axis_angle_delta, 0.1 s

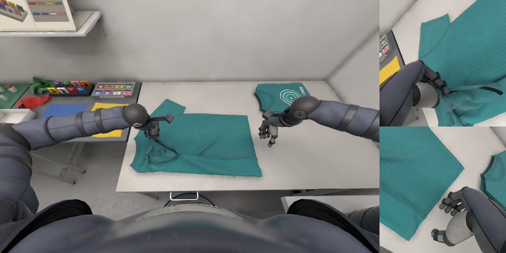R 393 -338 981, -47 -3 -88, 88 7 -47, 44, tips 15 17 125, 21 76 125, 4 76 125, -12 77 122, -28 79 109. L 409 154 967, -34 0 -94, -94 0 34, 0, tips 12 -53 119, 21 -49 123, 2 -55 125, -12 -50 122, -27 -51 110. Base. Head 0 58. Camera 119 0 1533, 53 0 -85, 0 -100 0

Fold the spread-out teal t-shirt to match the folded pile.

right position: 0.0 0.0 0.0; gripper: 4.4; thumb: 0.0 0.0 0.0; index: 0.0 0.0 0.0; middle: 0.0 0.0 0.0; ring: 0.0 0.0 0.0; little: 0.0 0.0 0.0
left position: 2.0 0.0 -1.6; rotation: -0.01 1.00 0.00 2.3; thumb: 0.8 -2.5 -1.7; index: -0.1 1.7 -0.9; middle: 0.3 1.2 -0.5; ring: 0.0 0.0 0.0; little: 0.0 0.0 0.0
base: 0.0 0.0 0.0
head: 0.0 -0.1
